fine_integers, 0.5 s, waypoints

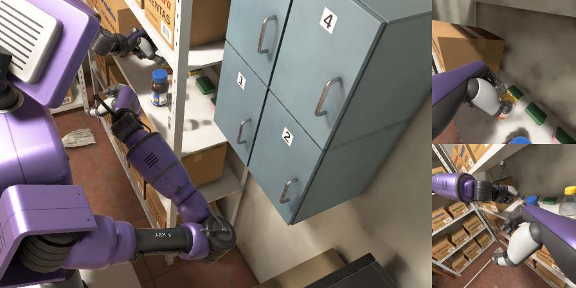R 357 323 141, -44 71 -56, 85 53 1, 90, tips 26 24 218, 41 140 219, 11 140 219, -17 71 116, -37 69 105. L 722 511 133, 69 -32 -65, -42 -91 0, 13, tips 25 -57 216, 28 -114 218, 12 -79 110, -17 -76 97, -39 -74 88. Camera 72 -918 1320, 39 55 -74, 88 -47 11
35700,32285,14146,-10743,-19453,-5794,9014,2617,2377,21773,4133,14009,21938,1054,14013,21932,-1723,7055,11583,-3706,6860,10452,72153,51108,13275,26362,-5855,12147,1303,2509,-5688,21603,2831,-11351,21834,1160,-7870,10964,-1742,-7588,9724,-3867,-7355,8837

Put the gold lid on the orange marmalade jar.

35700,32216,14154,-10744,-19454,-5797,8983,2573,2396,21774,4134,14013,21940,1054,14012,21932,-1730,7059,11581,-3723,6860,10381,72292,50901,12650,27043,-6019,10981,0,2924,-7851,20919,3070,-9260,21215,1158,-7867,10973,-1770,-7628,9688,-3789,-7405,8823
